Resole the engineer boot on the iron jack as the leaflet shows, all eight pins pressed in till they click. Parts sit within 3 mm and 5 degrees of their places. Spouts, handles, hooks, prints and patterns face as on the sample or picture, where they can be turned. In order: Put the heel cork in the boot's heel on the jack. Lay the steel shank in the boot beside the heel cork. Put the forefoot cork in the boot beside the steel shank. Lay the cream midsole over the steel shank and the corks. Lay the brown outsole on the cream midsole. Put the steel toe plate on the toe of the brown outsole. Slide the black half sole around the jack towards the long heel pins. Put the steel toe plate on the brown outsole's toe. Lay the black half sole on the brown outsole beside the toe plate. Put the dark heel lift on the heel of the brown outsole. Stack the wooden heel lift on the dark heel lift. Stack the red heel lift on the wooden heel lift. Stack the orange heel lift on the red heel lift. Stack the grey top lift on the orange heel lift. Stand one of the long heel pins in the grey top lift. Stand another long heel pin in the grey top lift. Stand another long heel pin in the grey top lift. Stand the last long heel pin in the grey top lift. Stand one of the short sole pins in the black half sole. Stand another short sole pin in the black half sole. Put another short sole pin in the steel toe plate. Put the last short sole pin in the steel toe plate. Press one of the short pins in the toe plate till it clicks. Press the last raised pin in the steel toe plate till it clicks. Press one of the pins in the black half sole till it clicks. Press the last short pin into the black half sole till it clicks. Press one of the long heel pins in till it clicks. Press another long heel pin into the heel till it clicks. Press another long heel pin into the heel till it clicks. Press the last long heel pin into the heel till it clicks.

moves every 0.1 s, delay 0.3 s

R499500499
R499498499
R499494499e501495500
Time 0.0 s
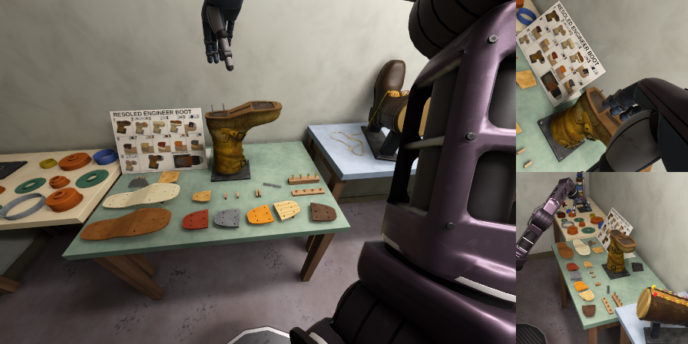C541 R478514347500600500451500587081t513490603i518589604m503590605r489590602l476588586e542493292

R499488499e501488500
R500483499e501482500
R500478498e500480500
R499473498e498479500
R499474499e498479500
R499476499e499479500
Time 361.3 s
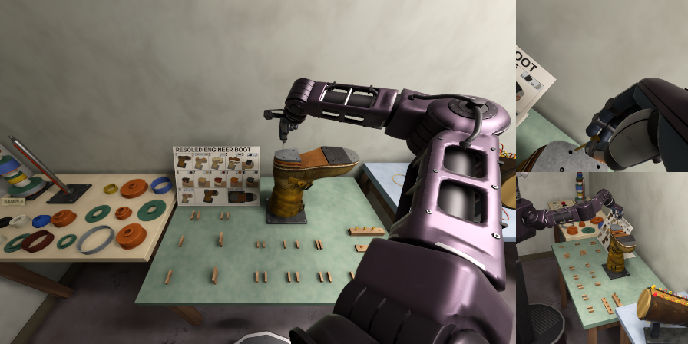C541 R519574376500600507501493600002t513531604i520545605m505546605r492536547l481535543e573532306

hold
hold
hold
R499504499
R499509499
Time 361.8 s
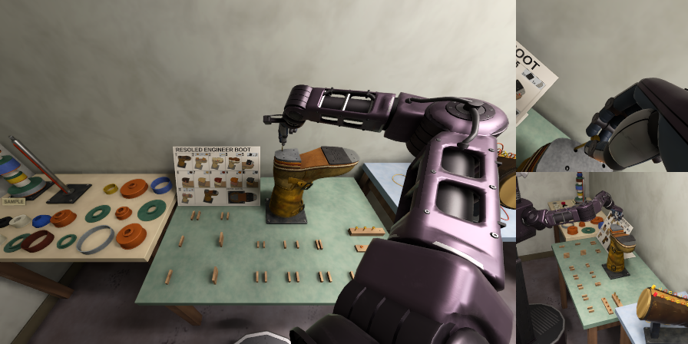C541 R519577376501600509500491600002t513531604i520545604m505545605r492536547l481535543e573533306

R499511499
R499509499500501500500
R500507499
Rt500507498i499498500m500498499
hold
R499500499
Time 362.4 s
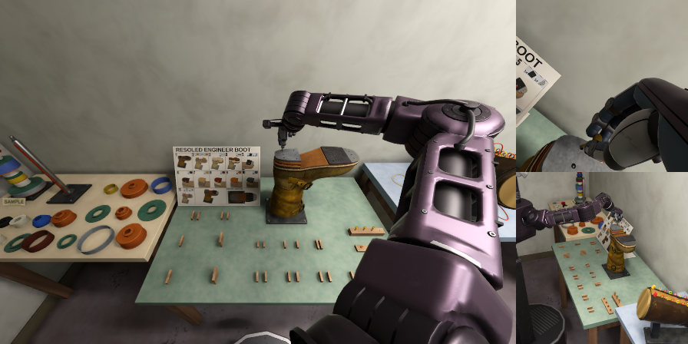C541 R519580376501600509501491600000t513532604i520544604m505544604r492536547l481535543e573534307

Rt500502499
R499499499t500499500i500500501m500500501r500499501l501500501
R500498499t500498501m500501501r500499503l501500502
R500498498i500501500r500499503l501499502
R499498497t500499501r500499503l500499503
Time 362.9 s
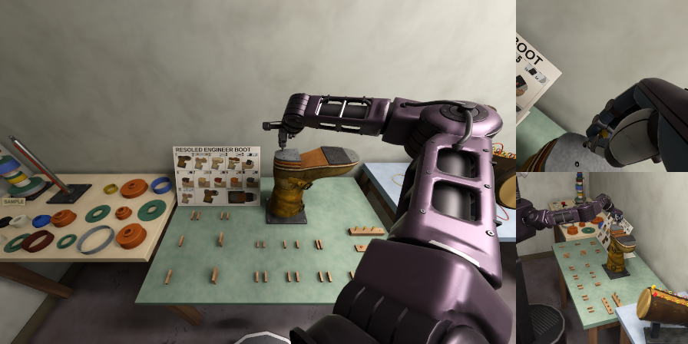C541 R519581376501600509501491600000t513536603i519544604m505543604r492536547l481535543e573534307

R499498497m500503500r500499503
Rt500498501i501502501m500504501l500499502
Ri501503501
Rm500503501r500500502l500500501
Rt500499500i500501500m500501500l500500501
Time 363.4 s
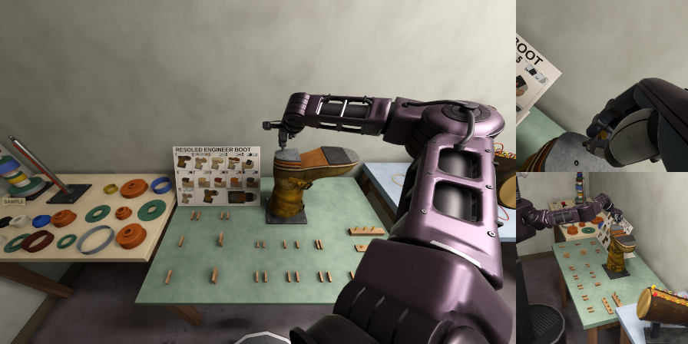C541 R519580375501600509501491600000t513534604i519545605m505544604r492535551l482533546e573534307

Ri500499500l500500501
Rm500499500r500500502l500500501
Rl500500501
Rl500500501
Rr500499501l501500501
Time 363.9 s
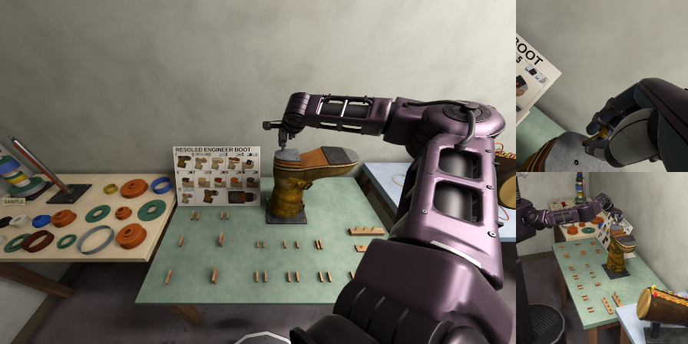C541 R519580375501600509501491600003t513532605i520548606m505547605r492534554l482533548e573534307

hold
Rt500496500i500505500m500505500
R499499500t500493500i500508500m500508500
R499499501t500493500
R500499502499500500500
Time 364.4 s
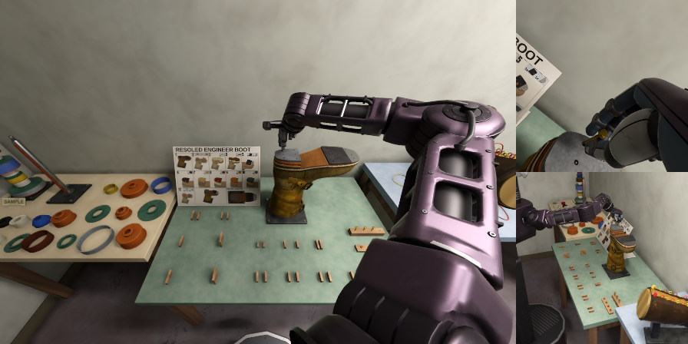C541 R519580375501600509501491600002t513532604i520547606m505547605r492534556l482533550e573534307

R500499502498500501500
R499497501
R499495499
R499494499
R500496499
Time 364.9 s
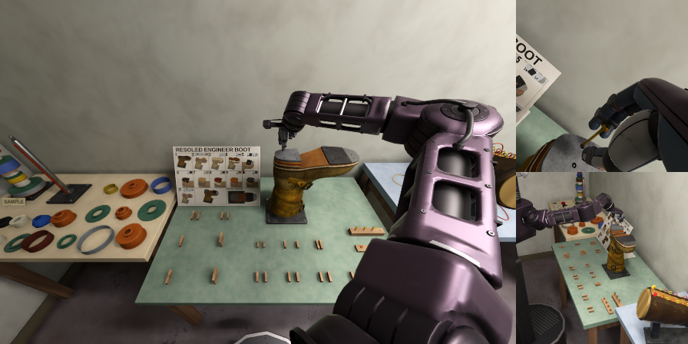C541 R519580376500600507501493600017t513525604i520554606m505554605r492533556l482533550e573533307

R500497499
hold
hold
hold
hold
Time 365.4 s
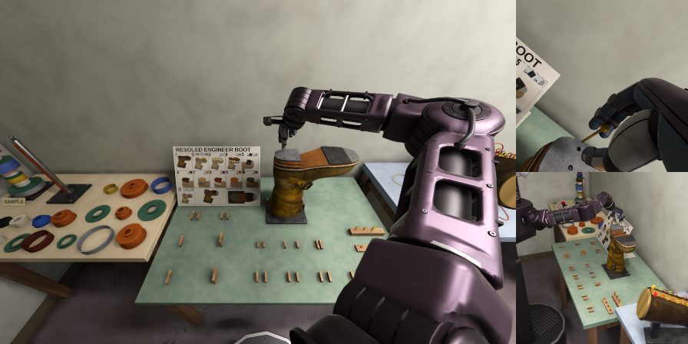C541 R519578376500600507501493600018t513524604i520555606m505555605r492533556l482533550e572533307

R499499498498500499500
R499498498495500498500
R499497497494500498500
R499497497494500499500
R499498497494500499500e494492501
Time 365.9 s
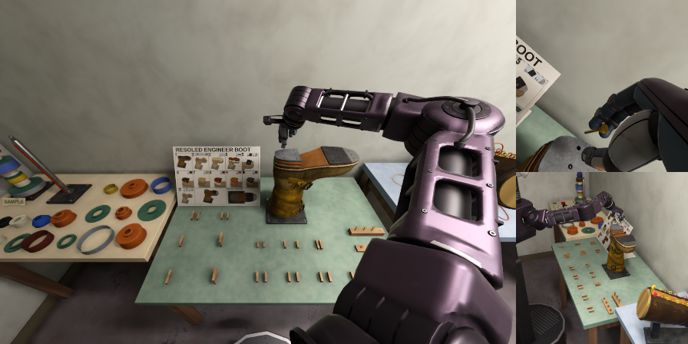C541 R519578376501600505501495600018t513524604i520555606m505555605r492533556l482533550e572532307

R500498498494500498500
R499498498495500498500e492490501
R499498497494500499500
R499498497494500499500e493492501
R500499497494500499500
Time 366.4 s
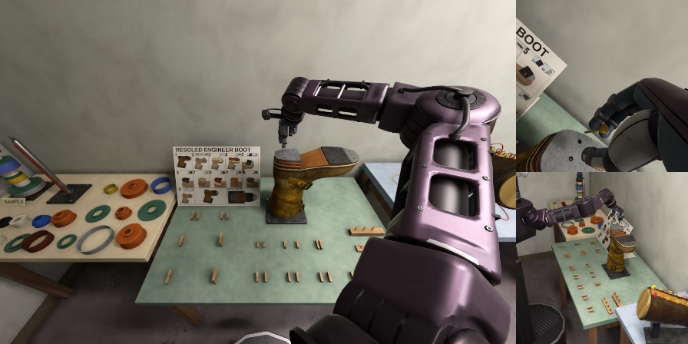C541 R519577375503600494501506600018t513524604i520555606m505555605r492533556l482533550e569529308

R499499497495500498500e492492501
R499499497495500499500
hold
hold
hold
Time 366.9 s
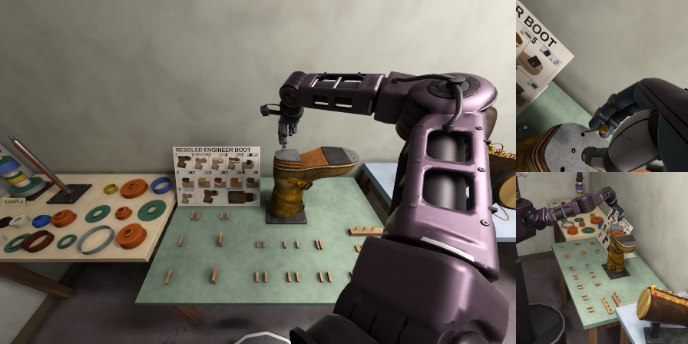C541 R519577373505599484501516599018t513524604i520555606m505555605r492533556l482533550e565525309

R500500498500500499500
R500501498
R500503498
R500505498
R500506499
R499507499
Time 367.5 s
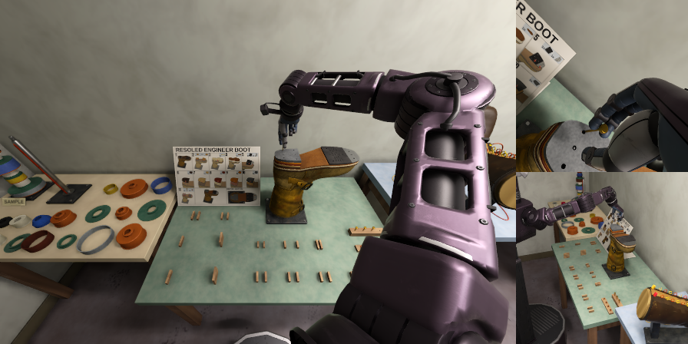C541 R519577373506598482501518598018t513524604i520555606m505555605r492533556l482533550e564524309

R499507499
R499506499
hold
hold
hold
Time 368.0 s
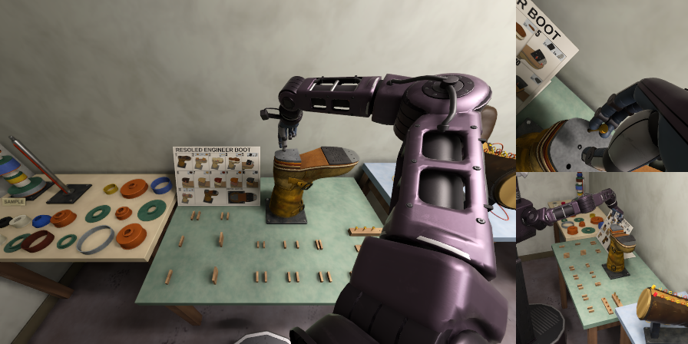C541 R519581373506598482501518598018t513524604i520555606m505555605r492533556l482533550e564525309

R500494502
R500488506
R499484505
R499484501
R499489498
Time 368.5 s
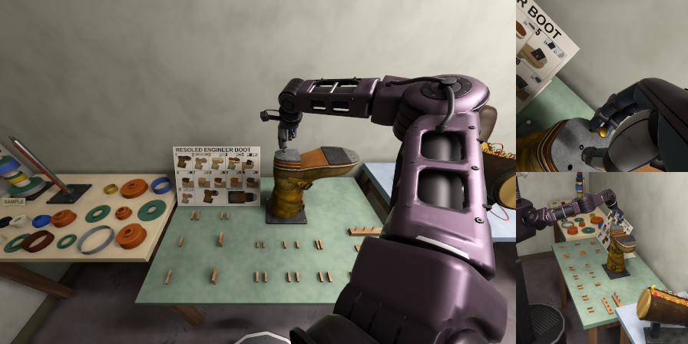C541 R519581373506598482501518598018t513524604i520555606m505555605r492533556l482533550e564525309

hold
hold
hold
R499493499
R499488499e497491497
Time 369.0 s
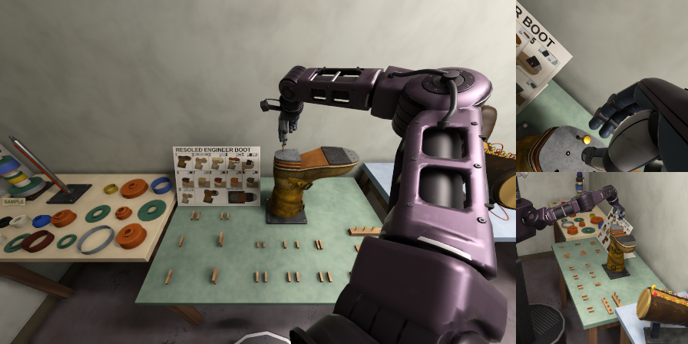C541 R519575375506598482501518598018t513524604i520555606m505555605r492533556l482533550e563523309

R500487499e496489496
R500489499e497491496
R500493499
hold
hold
hold
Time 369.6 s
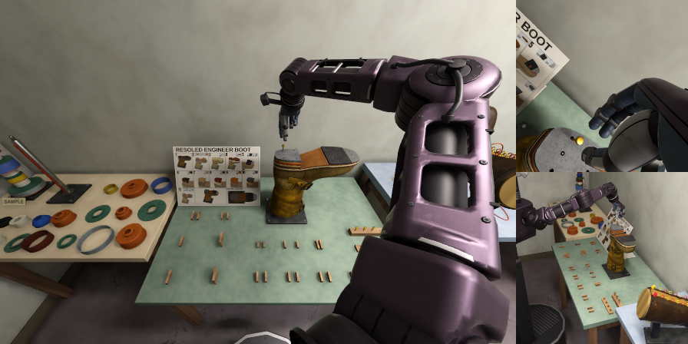C541 R519571375506598482501518598018t513524604i520555606m505555605r492533556l482533550e561520308

B500500495
B500500482
B499500464
R500499498 B499500449
B499500441
B499499442
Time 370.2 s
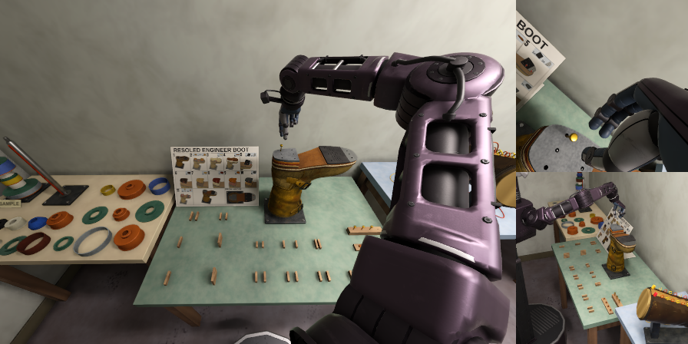C541 R520570375506598482501518598018t513524604i520555606m505555605r492533556l482533550e561519308

B499499448
B500500461
B500500478
hold
hold
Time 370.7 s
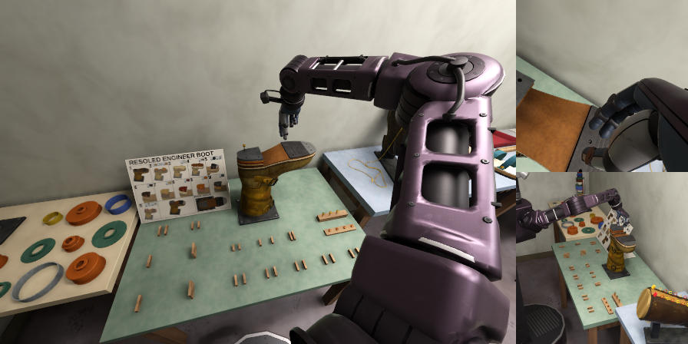C541 R519570375506598482501518598018t513524604i520555606m505555605r492533556l482533550e561519308

hold
hold
R502499499
R511500500
R522502501
